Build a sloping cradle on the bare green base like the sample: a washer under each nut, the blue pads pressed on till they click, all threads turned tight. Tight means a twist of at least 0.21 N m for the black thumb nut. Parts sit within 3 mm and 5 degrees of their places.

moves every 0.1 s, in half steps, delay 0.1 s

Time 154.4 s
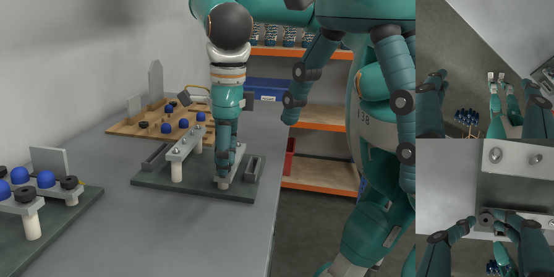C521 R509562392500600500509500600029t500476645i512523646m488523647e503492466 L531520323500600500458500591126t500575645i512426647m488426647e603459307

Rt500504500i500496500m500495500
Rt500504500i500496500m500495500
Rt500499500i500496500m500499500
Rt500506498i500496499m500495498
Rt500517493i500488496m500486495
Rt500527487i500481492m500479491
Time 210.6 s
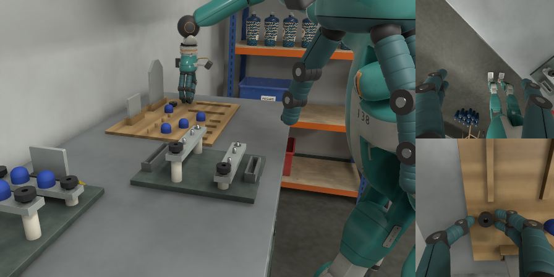C521 R483571544500600500475500403033t500474646i512525646m488524646e551479548 L531520323500600500458500591126t500575645i512426647m488426647e603459307

Rt500506500i500495500m500495500
Rt500504500i500496500m500496500
Rt500498501i500501500m500501500
Rt500507497i500495498m500495498
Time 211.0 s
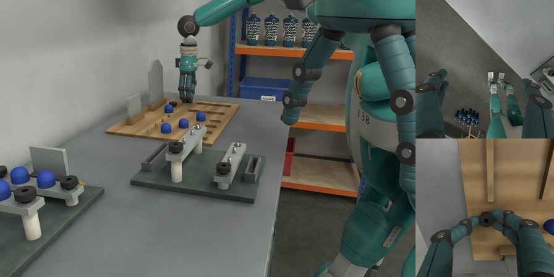C521 R483571544500600500475500403022t500481646i512520647m488520647e551479548 L531520323500600500458500591126t500575645i512426647m488426647e603459307

Rt500515493i500489496m500489496
Rt500520491i500485495m500485495
Rm500485495
R500488500i500485495m500484494
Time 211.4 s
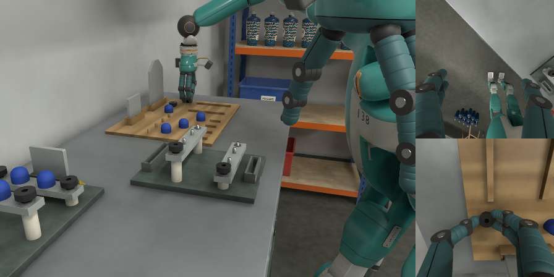C521 R483571544500600500475500403019t500483644i512519646m488519646e551479548 L531520323500600500458500591126t500575645i512426647m488426647e603459307

R501468497500498500500
R506452481500484500500t500515494i500488496m500486495
R514446455500462500500t500512496i500491498m500489497e528502511
R521454425500444500500e522504509
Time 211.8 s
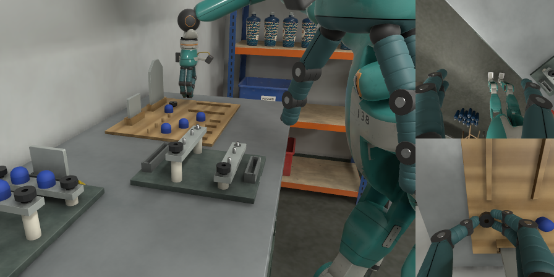C521 R484565542500600500480500402018t500483644i512518646m488519646e554479549 L531520323500600500458500591126t500575645i512426647m488426647e603459307

R525468398500430500500t500513495i500490497m500488496e511502504
R531480382499424498500t500512495i500491496m500489496e497500499
R536492375499422498500
R534498376499422498500t500513494i500490496m500488496
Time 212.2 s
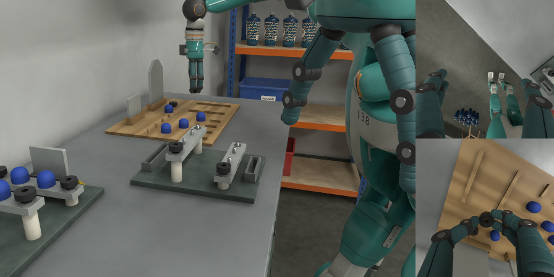C521 R490557521499600501530501405019t500483644i512518646m488519646e556479550 L531520323500600500458500591126t500575645i512426647m488426647e603459307

R535502373499420498500t500513495i500491497m500489496
R535502373497420499500i500490497
R535500373497422499500m500488496
R534500376499424498500
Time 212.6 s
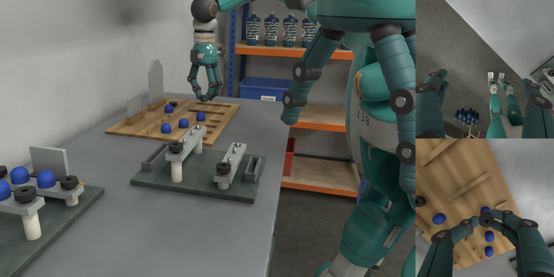C521 R498557493499600500579501439019t500483644i512518646m488519646e547478546 L531520323500600500458500591126t500575645i512426647m488426647e603459307

R533500374500422500500t500515494
R533500374498422501500e417490427
R533500374497422499500e417486414
R533498378499422498500e421488403
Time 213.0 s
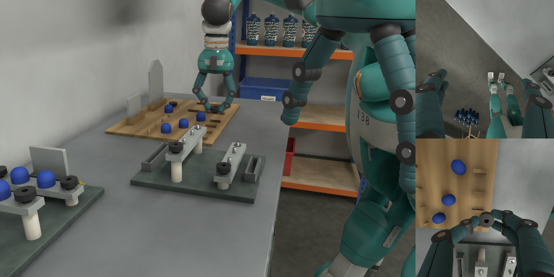C521 R506557465499600500600501494018t500483644i512518646m488519646e530477533 L531520323500600500458500591126t500575645i512426647m488426647e603459307

R534500380499426498500i500488496m500487495e428494395
R530502389500436500500
R525502407500450500500
R522504427497466499500t500516493m500486495
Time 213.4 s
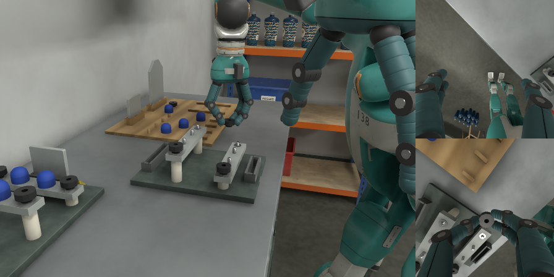C521 R513557439500600501588500548018t500483644i512518646m488519646e513475510 L531520323500600500458500591126t500575645i512426647m488426647e603459307

R514506448497486499500
R507506470
R503504487
hold
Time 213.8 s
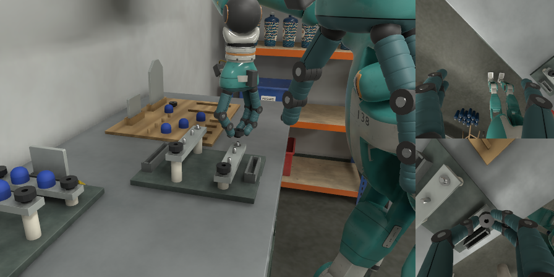C521 R517558427500600500579500561018t500483644i512518646m488519646e508476498 L531520323500600500458500591126t500575645i512426647m488426647e603459307

R500500500
hold
R500502500
R499506498501500497500
R499510498
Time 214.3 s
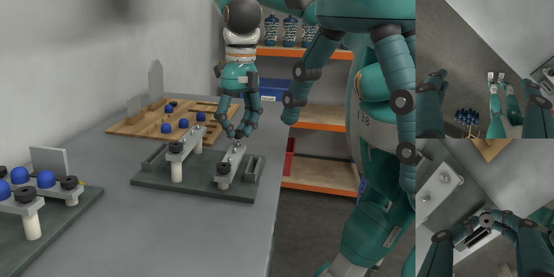C521 R517558426500600500579500561018t500483644i512518646m488519646e508477497 L531520323500600500458500591126t500575645i512426647m488426647e603459307

R500510500501500497500
R501506502
R500504500
R500506500
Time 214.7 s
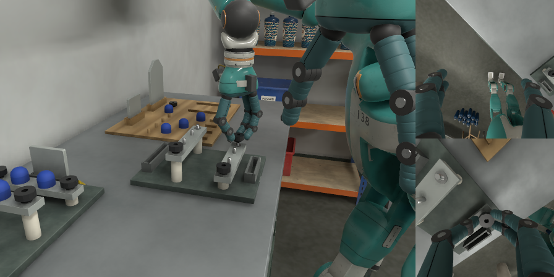C521 R517560426502600500579498561018t500483644i512518646m488519646e507478497 L531520323500600500458500591126t500575645i512426647m488426647e603459307

R500506500
R500506500
R500504500
R500500500t500518491i500486495m500484494
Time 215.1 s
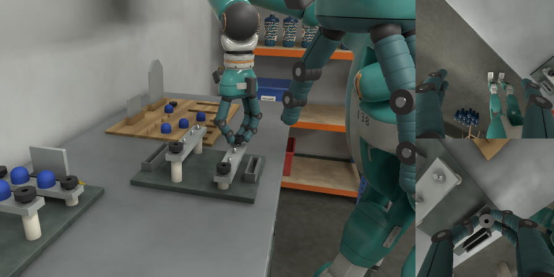C521 R517561426502600500579498561018t500483644i512518646m488519646e507478497 L531520323500600500458500591126t500575645i512426647m488426647e603459307

hold
hold
Rt500518492
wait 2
R500500500500526500500
R500502500500558500500
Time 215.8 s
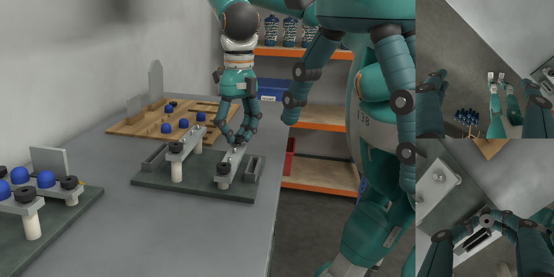C521 R517561426502600500581498559018t500483644i512518646m488519646e507478497 L531520323500600500458500591126t500575645i512426647m488426647e603459307

R501502502499586503500t500515493i500488496m500486495
R501502502499606503500t500513495i500490497m500488496e504492503
R501502502500616500500t500515494i500489496m500487495
R501502502500616500500t500517493i500487496m500485495
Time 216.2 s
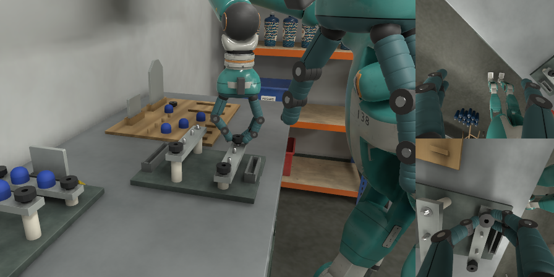C521 R517561427501600499600499494018t500483644i512518646m488519646e508478498 L531520323500600500458500591126t500575645i512426647m488426647e603459307

R500502500498618501500t500518492i500487495e503494501
R500502500498618501500
R500502500500618500500
R500502500500616500500e501494493
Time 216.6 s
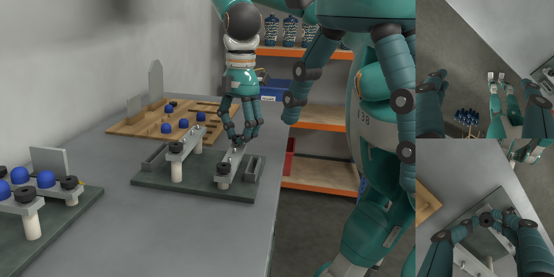C521 R517561427500600498557498418018t500483644i512518646m488518646e508477498 L531520324500600500458500591126t500575645i512426647m488426647e603459307

R499502498501616502500
R499502498501618502500
R499502498498618501500e501492493
R499502498498618501500
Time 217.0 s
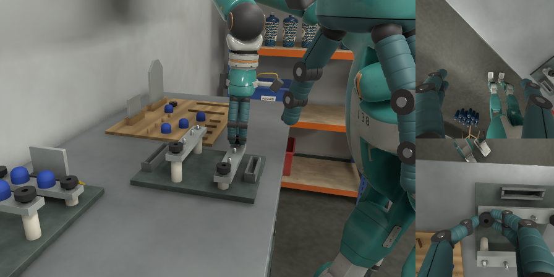C521 R518561427498600499473498404018t500483644i512517645m488518646e508476497 L531520323500600500458500591126t500575645i512426647m488426647e603459307

R499502498501618502500
R498502496501616502500e498494487
R496502497500618500500
R496502497500618500500e499492494
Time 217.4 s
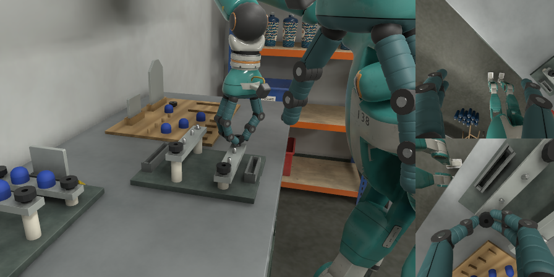C521 R518561427497600500408498460018t500483644i512517645m488518646e508474495 L531520323500600500458500591126t500575645i512426647m488426647e603459306

R497502499500618500500
R497502499501618502500
R497502499501618502500e501492488
R497502499498612501500
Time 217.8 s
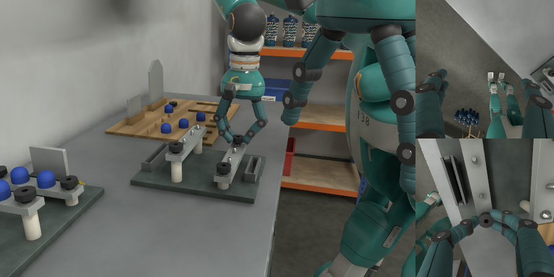C521 R518561426498600502411498546018t500483644i512517645m488518646e508473493 L531520323500600500458500591126t500575645i512426647m488426647e603459306

R497502499500592500500
R498502501500564500500t500516493i500490497m500487495
R498502501500534500500t500518492i500489496m500485494
Ri500488496
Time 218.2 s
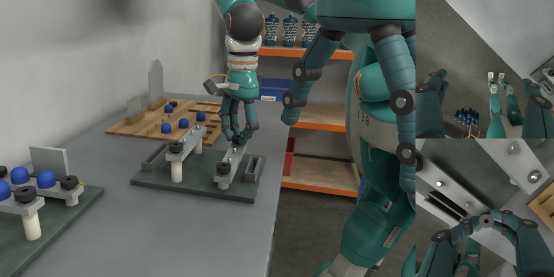C521 R518561426500600502454498589018t500483644i512518646m488518646e508472493 L531520323500600500458500591126t500575645i512426647m488426647e603459307

hold
hold
R499498503498492501500t500510496i500494498m500492497
R499496503496484502500t500501500i500499500m500499500
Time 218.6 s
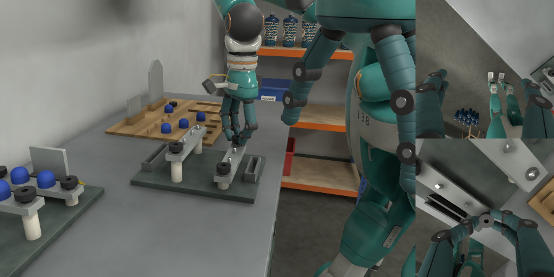C521 R518561426500600502455498589018t500483644i512518646m488518646e508472493 L531520323500600500458500591126t500575645i512426647m488426647e603459307

R499496503498472501500t500499500i500501500m500502500e504494503
R500496500499458498500t500498500i500503500m500503500
R500498500499436498500t500499499i500503500m500503500
R501500502500416500500t500499499m500502500
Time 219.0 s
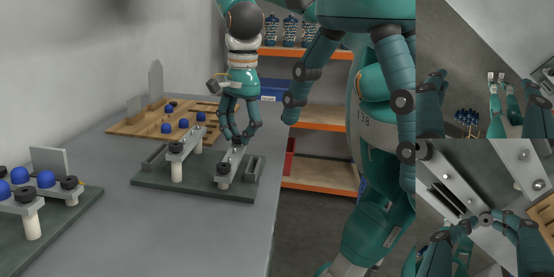C521 R518561426500600500433500574023t500480645i512520646m488521646e509472494 L531520323500600500458500591126t500575645i512426647m488426647e603459307

R501500502500404500500e500502500
R501500502500394500500
R501500502500392500500
R499502503502392499500
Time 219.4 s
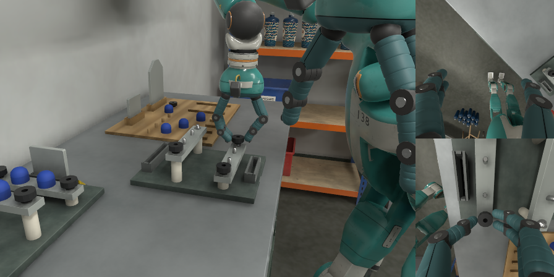C521 R518561426499600500400499509026t500479644i512521646m488522646e508473495 L531520323500600500458500591126t500575645i512426647m488426647e603459307

R499500503502390499500e499504503
R498500501500390500500
R498500501499390498500
R499502503502392499500e499502503
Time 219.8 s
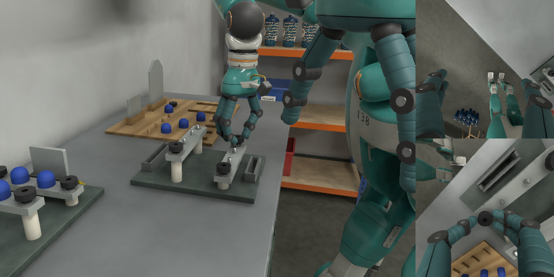C521 R518561427499600500426499432026t500478644i512521646m488522646e508475496 L531520323500600500458500591126t500575645i512426647m488426647e603459307

R498500501500392500500
R499500498500392500500t500498501i500501500m500501500
R498500501502392499500i500502500e499504498
R498500501502390499500t500498501
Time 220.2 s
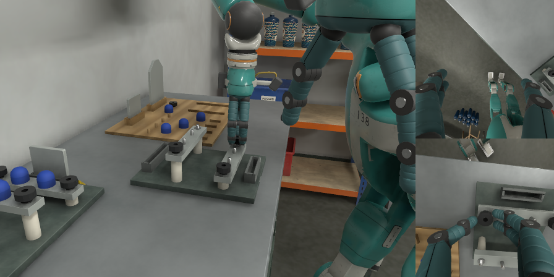C521 R517561427499600500499500400027t500478645i512521646m488522646e508476497 L531520323500600500458500591126t500575645i512426647m488426647e603459306

R497500499500390500500
R497500499500392500500t500499500e499504503
R499500498502392499500t500499500
R499500498502390499500
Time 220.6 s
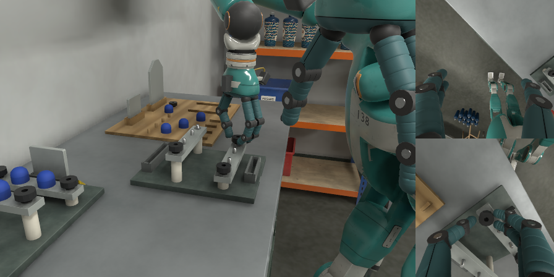C521 R517561427499600500574501432030t500476645i512523646m488523646e508477497 L531520323500600500458500591126t500575645i512426647m488426647e603459307

R499500498499392498500e500502500
R499500498499392498500
R501500497500390500500
R501500497500390500500
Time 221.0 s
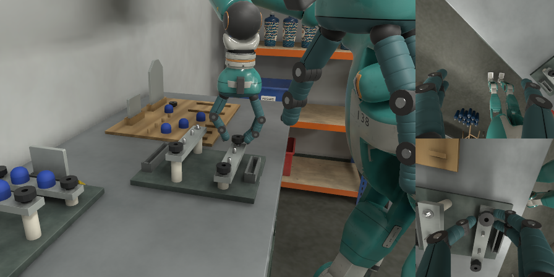C521 R517561426500600500600500509030t500476645i512523646m488523646e507478497 L531520323500600500458500591126t500575645i512426647m488426647e603459306

R501500497500392500500e500500496
R500500500502392499500
R502500499500392500500
R503502501500394500500
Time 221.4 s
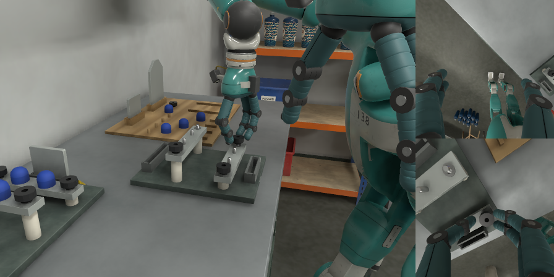C521 R517561426500600500561500579030t500476645i512523646m488523646e507479497 L531520323500600500458500591126t500575645i512426647m488426647e604459307

R500500500500414500500e500500500
R500500500500438500500
R502500499500466500500
hold
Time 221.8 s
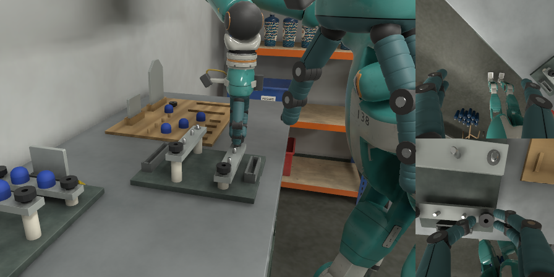C521 R517561426499600500508500600030t500476645i512523646m488523646e507480497 L531520323500600500458500591126t500575645i512426647m488426647e603459307

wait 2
Rt500504500i500496500m500496500
hold
Rt500504500m500496500
Rt500504500i500496500m500496500
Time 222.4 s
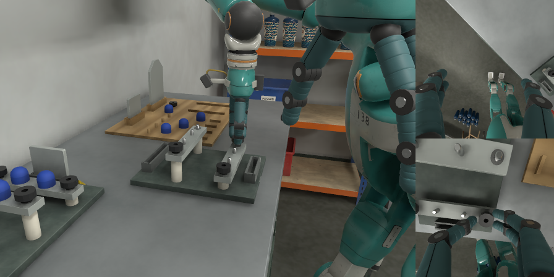C521 R517561426500600500506500600025t500478645i512521646m488521646e507480497 L531520323500600500458500591126t500575645i512426647m488426647e603459307

Rt500504500m500501500
Rt500499500i500499500m500501500
Rt500507497i500496498m500494498
Rt500513495i500490497m500488497
R500500500500514500500t500512495i500491497m500489497
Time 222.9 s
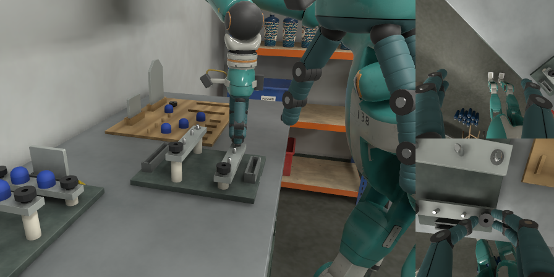C521 R517561426500600500506500600021t500481645i512519646m488519646e507480497 L531520323500600500458500591126t500575645i512426647m488426647e603459307

R500498500500540500500t500513495i500490497m500489497
R498498501500570500500
R498500501500596500500t500513495i500490497m500489496e502490499
R498500501500608500500
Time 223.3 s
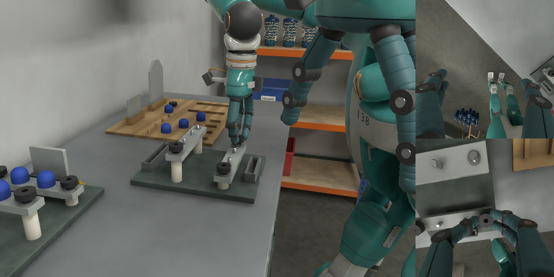C521 R517561426500600500544500590019t500482645i512517646m488518646e507480497 L531520323500600500458500591126t500575645i512426647m488426647e603459307

R498498501501614502500
R498500501499614503500
R500500500498614501500e503492501
R500498500498614501500t500514494i500489496m500488496
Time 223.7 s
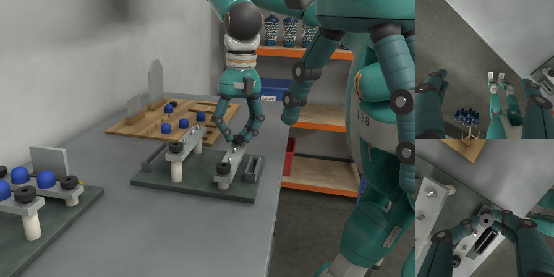C521 R517561427499600500597501526018t500482645i512518646m488518646e507479497 L531520323500600500458500591126t500575645i512426647m488426647e603459307

R500500500500616500500t500516493i500487495m500487495
R500500500500614500500t500514494i500489496m500488496e501494497
R500498500500614500500t500516493i500488495m500487495
R499498498499614503500t500518492i500486495m500485495
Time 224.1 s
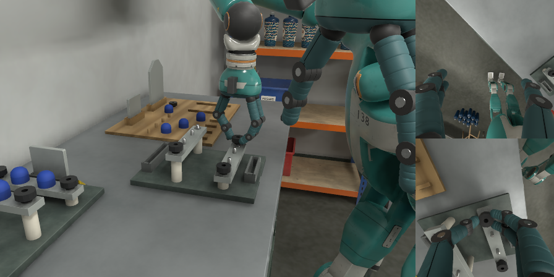C521 R517561427500600500582500443018t500482645i512517646m488518646e508477497 L531520323500600500458500591126t500575645i512426647m488426647e603459307

R499500498499614503500t500519492i500485495e502490499
R499500498498614501500
R499498498500614500500
R499500498500616500500e501494497
